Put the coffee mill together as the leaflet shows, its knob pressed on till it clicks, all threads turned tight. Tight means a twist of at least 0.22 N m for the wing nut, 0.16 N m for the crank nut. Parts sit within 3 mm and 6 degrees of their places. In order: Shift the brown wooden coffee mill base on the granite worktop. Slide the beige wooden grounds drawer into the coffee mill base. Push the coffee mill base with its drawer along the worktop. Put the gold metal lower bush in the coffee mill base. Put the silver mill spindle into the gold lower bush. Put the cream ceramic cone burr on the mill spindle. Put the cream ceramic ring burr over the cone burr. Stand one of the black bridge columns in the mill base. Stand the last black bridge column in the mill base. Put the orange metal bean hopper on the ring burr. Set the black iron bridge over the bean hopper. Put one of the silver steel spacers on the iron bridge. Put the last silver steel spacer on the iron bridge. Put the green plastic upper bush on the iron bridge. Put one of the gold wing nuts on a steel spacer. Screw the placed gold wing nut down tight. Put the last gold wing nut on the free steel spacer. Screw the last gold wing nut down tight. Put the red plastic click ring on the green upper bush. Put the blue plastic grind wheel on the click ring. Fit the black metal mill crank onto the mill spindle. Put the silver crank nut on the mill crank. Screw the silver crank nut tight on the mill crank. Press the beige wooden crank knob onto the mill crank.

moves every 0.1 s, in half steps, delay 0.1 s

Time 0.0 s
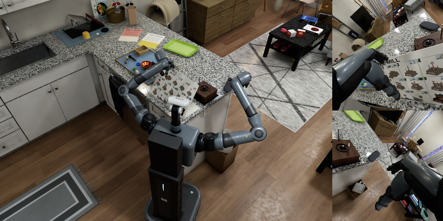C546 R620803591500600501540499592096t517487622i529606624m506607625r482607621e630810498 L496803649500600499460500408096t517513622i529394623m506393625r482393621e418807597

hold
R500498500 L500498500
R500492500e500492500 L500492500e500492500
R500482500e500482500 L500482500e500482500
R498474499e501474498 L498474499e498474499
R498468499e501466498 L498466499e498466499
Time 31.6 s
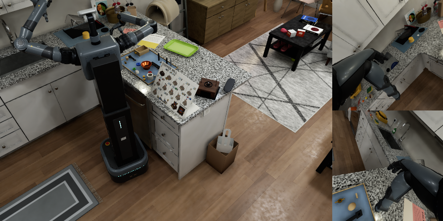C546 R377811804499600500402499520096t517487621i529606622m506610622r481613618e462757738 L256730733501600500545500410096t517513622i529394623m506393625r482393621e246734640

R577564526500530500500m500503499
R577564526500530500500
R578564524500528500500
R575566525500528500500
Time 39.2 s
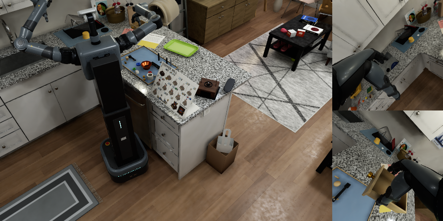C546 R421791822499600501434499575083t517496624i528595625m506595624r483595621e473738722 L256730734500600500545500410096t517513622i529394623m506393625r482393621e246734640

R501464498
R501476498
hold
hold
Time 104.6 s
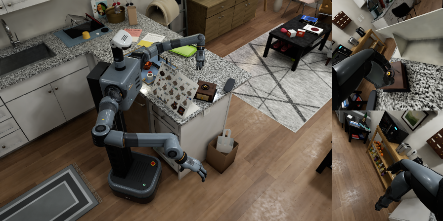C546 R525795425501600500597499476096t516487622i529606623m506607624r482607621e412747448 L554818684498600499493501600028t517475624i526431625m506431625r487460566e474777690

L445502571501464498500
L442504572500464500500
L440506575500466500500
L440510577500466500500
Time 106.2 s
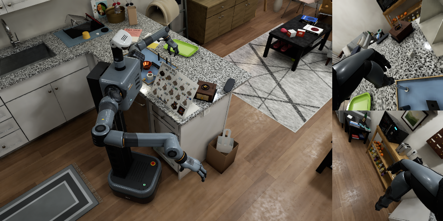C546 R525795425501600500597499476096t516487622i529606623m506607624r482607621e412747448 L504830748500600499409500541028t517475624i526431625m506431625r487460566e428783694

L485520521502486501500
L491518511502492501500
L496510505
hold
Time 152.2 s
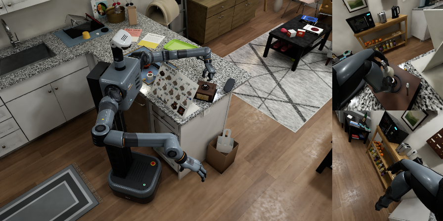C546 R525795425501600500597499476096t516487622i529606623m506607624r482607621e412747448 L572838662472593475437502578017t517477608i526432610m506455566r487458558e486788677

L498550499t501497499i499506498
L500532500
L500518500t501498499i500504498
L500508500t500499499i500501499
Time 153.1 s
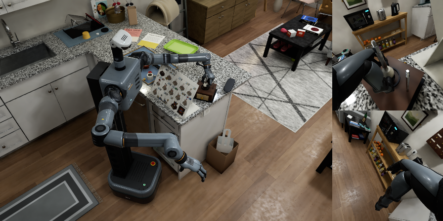C546 R525795425501600500597499476096t516487622i529606623m506607624r482607621e412747448 L572850661472593475437502578019t517478608i526431610m506455566r487458558e488791674

Lt501505500i501493500m500501505r500501505
Lm500500506r500501505
Lm500500506r500501506
L500496500m500500504
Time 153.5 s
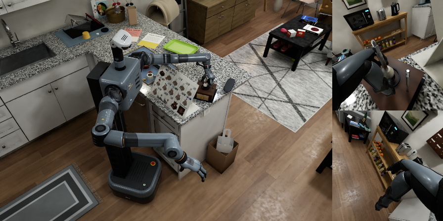C546 R525796425501600500597499476096t516487622i529606623m506607624r482607621e412747448 L572850661472593475437502578028t517484608i527423610m506456570r487459562e488791674

L500486500m500500503r500500503
L499470502
L499450502m500500501e490482522
L498434499
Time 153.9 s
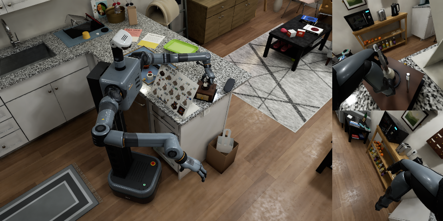C546 R525796425501600500597499476096t516487622i529606623m506607624r482607621e412747448 L572847661473593475437502578029t517484608i527423610m506456574r487460566e487791675

L498414499
L500404500
L500414500
L500432500
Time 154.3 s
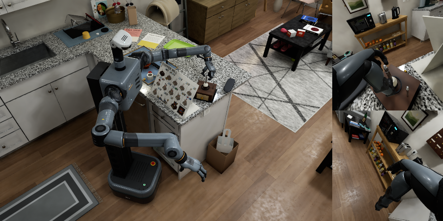C546 R525795425501600500597499476096t516487622i529606623m506607624r482607621e412747448 L572829661473593476437502578029t517484608i527423610m506456575r487460566e485785680

L500462500
hold
L500500500
hold
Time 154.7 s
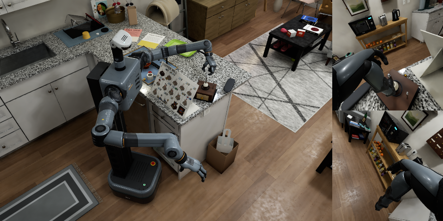C546 R525796425501600500597499476096t516487622i529606623m506607624r482607621e412747448 L572820661473593475437502578029t517484608i527423610m506456575r487460566e485782682

hold
Lt500501503i500497504m500500504
Lt499508511i501488512m500495522
Lt499519514i502478514m500473542
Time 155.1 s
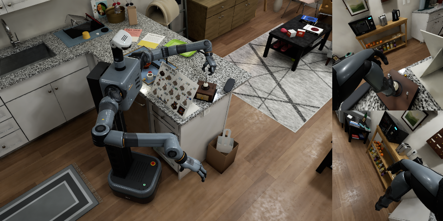C546 R525796425501600500597499476096t516487622i529606623m506607624r482607621e412747448 L572820661472593475437502578030t517485610i527420612m506456577r487460566e485782682

Lt500525510i502477508m500448543
Lm500448526
Lm500463507
Lt500504499i500498500m500482500
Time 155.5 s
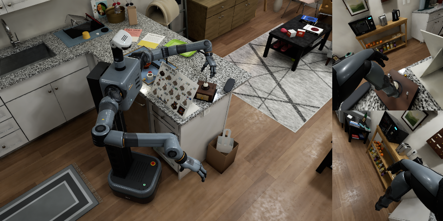C546 R525796425501600500597499476096t516487622i529606623m506607624r482607621e412747448 L572820661472593475437502578094t517511623i529395624m506405625r487460566e485782682

hold
hold
L491480505t500498501i500502501m500503500
L478462511500498500500t500492502i499507501m500509500
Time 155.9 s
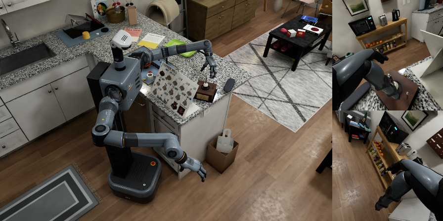C546 R525796425501600500597499476096t516487622i529606623m506607624r482607621e412747448 L571819661472593475437502578096t517513622i529395624m506393625r487460566e485782682

L452462521500496500500t500488502i499512501m500511500
L427472533500494500500t500487501i499511500m500511500
L412488542500494500500t500493502i500501500m500502500e407490545
L405502544500492500500t500505500i500499500m500501500
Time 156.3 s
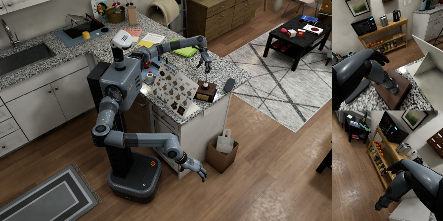C546 R525796425501600500597499476096t516487622i529606623m506607624r482607621e412747448 L560812667474593475434502575078t517501624i528408625m506406625r487460566e474780689

L404512546500492503500t500502500i500501500m500503500
L404520546500494503500t500498499i500500499m500501500
L405524544499494502500t500487502i500507501m500508500r500500499
L405526544499494502500t500503499i500501500m500501500r500500501
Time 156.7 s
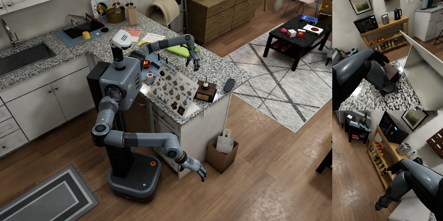C546 R525796425501600500597499476096t516487622i529606623m506607624r482607621e412747448 L538815677475593474430502571076t517500625i528407625m506407625r487460566e452781695

L404530546500496503500t500502499i500501500e411512495
L404532546502496501500t500505498r500500501
L405534544502494501500t500500499
L408534544500494503500i500501500m500501500
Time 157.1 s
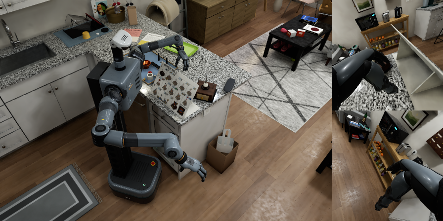C546 R525795425501600500597499476096t516487622i529606623m506607624r482607621e412747448 L517821686477593473427501568075t517500624i528409625m506408625r487460567e431785694

L409536542499494502500t500485501i499508500m500508499r500500498
L409538542499494502500t500499500i500499500m500500499r500500499
L408538544500496503500t500501500i500498500m500498500e439498477
L408540544502496501500r500500501e444494478
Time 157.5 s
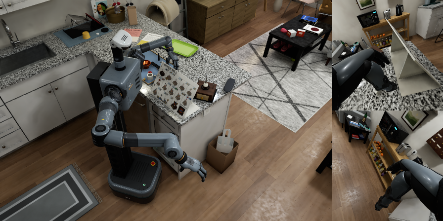C546 R525796425501600500597499476096t516487622i529606623m506607624r482607621e412747448 L497829696477593472424501565066t517494624i527411625m506411624r487460566e415788688

L409542542500494500500e449498474
L412542542500494500500
L412544542502494501500
L413546540500494503500
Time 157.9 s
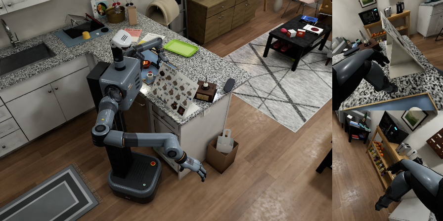C546 R525795425501600500597499476096t516487622i529606623m506607624r482607621e412747448 L477839706479593471421501561072t517498624i528409625m506409625r487460567e403787683

L416546540500494503500
L420548538502494501500
L434544531502494501500
L448538523502494501500
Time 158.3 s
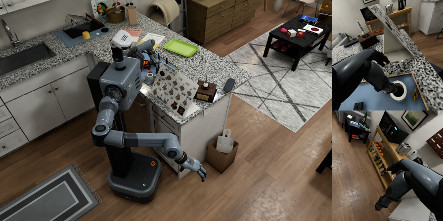C546 R525795425501600500597499476096t516487622i529606623m506607624r482607621e412747448 L459849714480593470418500557072t517498624i528409625m506409625r487459567e398788678

L467530515
L484524507
L495512503
L499504502
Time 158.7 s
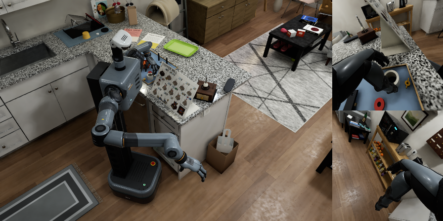C546 R525795425501600500597499476096t516487622i529606623m506607624r482607621e412747448 L453855717480593470417500555072t517498624i528409625m506409625r487459567e397790677

hold
hold
L500506500
L500516500
L500524500
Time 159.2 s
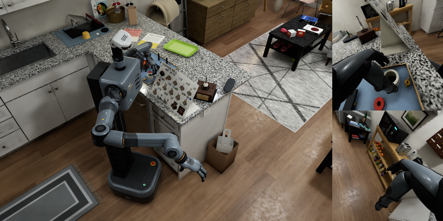C546 R525795425501600500597499476096t516487622i529606623m506607624r482607621e412747448 L452856717480593471417499556072t517498624i528409625m506409625r487459567e398790677

L500528500
L500530500
L500528500
L500520500
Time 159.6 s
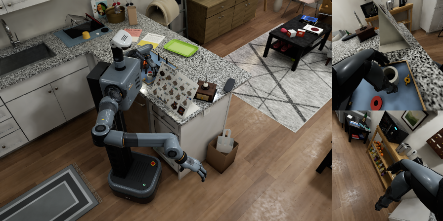C546 R525795425501600500597499476096t516487622i529606623m506607624r482607621e412747448 L452862717480593470417499555072t517498624i528409625m506409625r487459567e400792677

L500510500
L500504500
hold
hold
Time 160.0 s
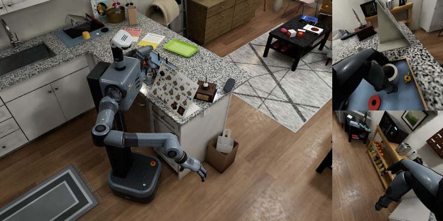C546 R525795425501600500597499476096t516487622i529606623m506607624r482607621e412747448 L452865717480593471417499556072t517498624i528409625m506409625r487459567e401794677

Li500502500m500503500
Lt500498500i500504500m500505500
Lm500505500
Lt500498500i500504500m500505500
Lt500497500i500504500m500505500
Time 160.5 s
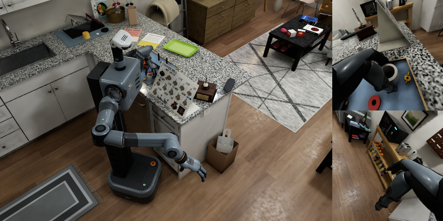C546 R525795425501600500597499476096t516487622i529606623m506607624r482607621e412747448 L452865717480593471417499555067t517496624i527413625m506414625r487459567e401794677

Li500504500m500505500
Li500504500m500505500
Lt500497500i500505500m500505500
Li500505500m500501500
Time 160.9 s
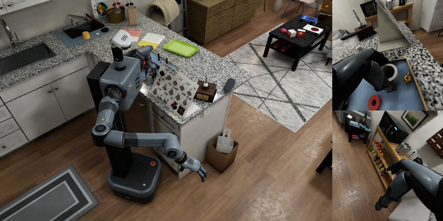C546 R525795425501600500597499476096t516487622i529606623m506607624r482607621e412747448 L452865717480593471417499555059t517494624i527418625m506419625r487459567e401794677

Lt500497500i500505500m500499500
Lt500497500i500505500
Lt500497500i500501500
Lt500499500i500501500m500502500
Lt500493499i500504499m500505499r500500498
Lt501487499i499508499m500507499r500500497
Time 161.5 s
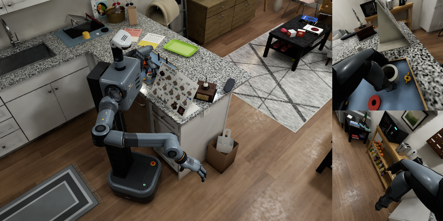C546 R525795425501600500597499476096t516487622i529606623m506607624r482607621e412747448 L452865717480593471417499555054t517491624i526422625m506419625r487459567e401794677

Lt501485499i499509499m500507499
Lt501483498i499511498m500509498r500500497
Lr500500497
Lr500500497
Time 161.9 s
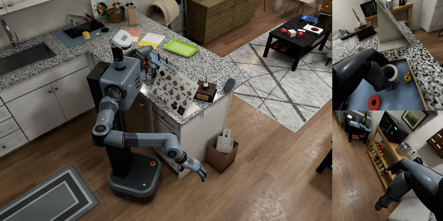C546 R525795425501600500597499476096t516487622i529606623m506607624r482607621e412747448 L452865717480593471417499555050t517490624i526424625m506423624r487459563e401794677

Lr500500497
hold
L500496500i499509499r500499497
L500482500
L503466500
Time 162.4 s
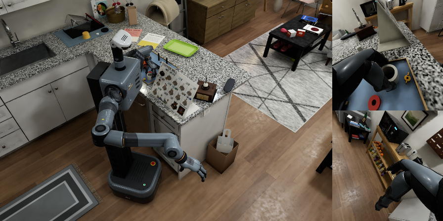C546 R525795425501600500597499476096t516487622i529606623m506607624r482607621e412747448 L452865717480593471417499555050t516490623i526424624m506423624r487459559e401794677

L520452498500498500500r500499499e491480508
L540442499
L561436498500498500500
L581434496498496499500
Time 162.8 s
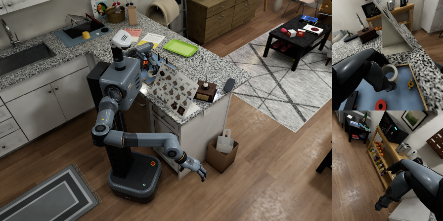C546 R525795425501600500597499476096t516487622i529606623m506607624r482607621e412747448 L457855717480594471416499555050t516490623i526424625m506423624r487458557e399790678

L587436494498494499500
L588438489
L588438486500496500500
L589438485500496500500
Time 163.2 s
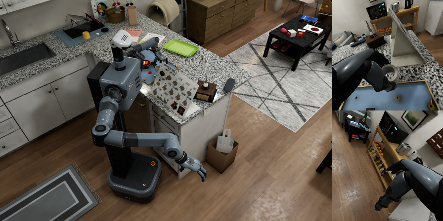C546 R525795425501600500597499476096t516487622i529606623m506607624r482607621e412747448 L475841716481593470415500552050t516490623i526424625m506423624r486458557e405788683

L589440482500496500500e540486527
L590442478500496500500e541484526
L588444474500496500500e545488524
L588446471500496497500e546488522
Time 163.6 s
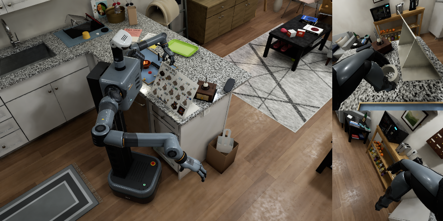C546 R525795425501600500597499476096t516487622i529606623m506607624r482607621e412747448 L495828711481593469413499550050t516490623i526424625m506423624r486458557e414785689

L588446468501496498500t503483499r500499499
L587446465500496500500
L588450461500496500500
L588452458500494497500
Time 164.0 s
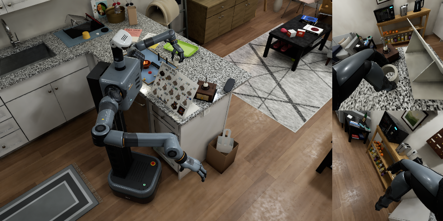C546 R525795425501600500597499476096t516487622i529606623m506607624r482607621e412747448 L515816704482593469412499547050t517490624i526424625m506423624r486457556e425782694

L586452454
L584454450500496500500e557472512
L582458446500494500500e558468511
L582462443t501483498e557472505
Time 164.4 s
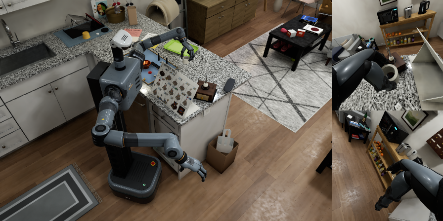C546 R525796425501600500597499476096t516487622i529606623m506607624r482607621e412747448 L535806694483593468410499544050t518490624i526424625m506423624r486457556e439777697

L583466439500496497500e560472502
L581472434501494498500e560468499
L579482430501494498500e558470495
L578494429498494499500e558468492
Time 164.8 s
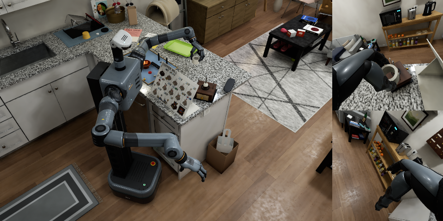C546 R525795425501600500597499476096t516487622i529606623m506607624r482607621e412747448 L553799680484593468409499541050t518490624i526424625m506423624r486457556e453770698

L572516430498494499500
L563540435500494497500
L543570453
L523594472500496497500
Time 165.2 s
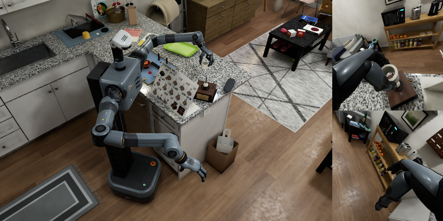C546 R525796425501600500597499476096t516487622i529606623m506607624r482607621e412747448 L569802665486593467407499538050t518490624i526424625m506423624r486457556e465765695

L509604489
L501604498t500483498
L497590500e502536491
L498570499500500500500
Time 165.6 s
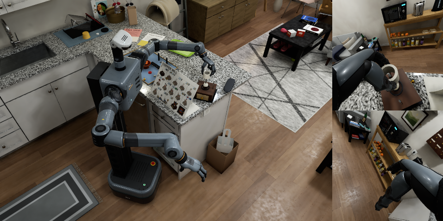C546 R525795425501600500597499476096t516487622i529606623m506607624r482607621e412747448 L572823662487593467407499536050t517490624i526424625m506423624r486457556e468774693

L498550499
L498534499
L498514499
hold
